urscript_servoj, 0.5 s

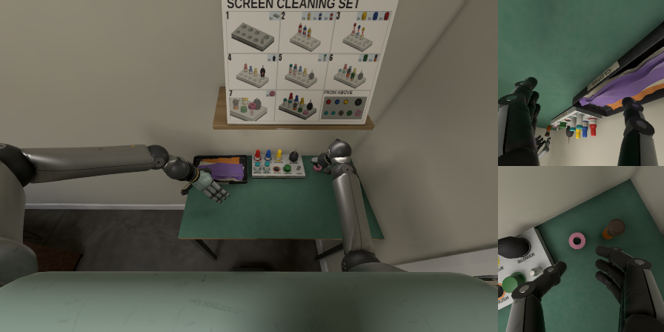R joints 11 10 4 93 -4 -81 114, 615 -352 101, 39 -17 -91, -39 -92 0, 44, tips 0 -32 145, 23 30 146, 0 30 146, -23 30 146. L joints 76 49 -112 104 -33 -11 -13, 518 150 94, 23 -39 -89, 85 52 -1, 126, tips 0 75 145, 23 -74 147, 0 -74 147, -23 -74 147. Torso joints 867. Base. Head 0 54. Camera 128 1 784, 58 0 -81, 0 -100 0
servoj([0.1958, 0.1696, 0.0611, 1.6236, -0.0763, -1.4162, 1.9883]) # right
rq_move(166) # right
set_thumb([0.000, -0.032, 0.145]) # right
set_index([0.023, 0.030, 0.146]) # right
set_middle([0.000, 0.030, 0.146]) # right
set_ring([-0.023, 0.030, 0.146]) # right
servoj([1.3324, 0.8540, -1.9567, 1.8082, -0.5674, -0.1931, -0.2272]) # left
rq_move(0) # left
set_thumb([0.000, 0.075, 0.145]) # left
set_index([0.023, -0.074, 0.147]) # left
set_middle([0.000, -0.074, 0.147]) # left
set_ring([-0.023, -0.074, 0.147]) # left
set_torso([0.867])
set_base([0.000, 0.000, 0.0000])
set_head([0.0013, 0.9482])

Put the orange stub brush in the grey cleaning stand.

servoj([0.3092, 0.2070, 0.1456, 1.4565, -0.0204, -1.4426, 1.9923]) # right
set_middle([0.000, 0.030, 0.147]) # right
servoj([1.3326, 0.8555, -1.9568, 1.8103, -0.5671, -0.1942, -0.2273]) # left
set_middle([0.000, -0.073, 0.147]) # left
